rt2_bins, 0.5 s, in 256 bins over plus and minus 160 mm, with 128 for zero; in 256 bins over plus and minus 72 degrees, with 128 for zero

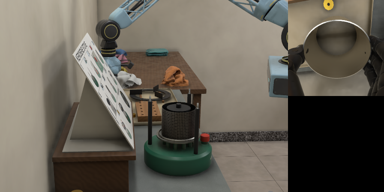R 799 115 893, 0 1 -100, -14 99 1, 126, tips 0 -74 178, 30 71 179, 0 76 178, -30 69 180. Base. Camera 241 1598 1369, 25 -92 -29, -96 -27 0

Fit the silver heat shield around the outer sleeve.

0 126 129 196 128 128 128 68 128 128 128 128 127 128 128 125 128 128 128 128 128 128 128
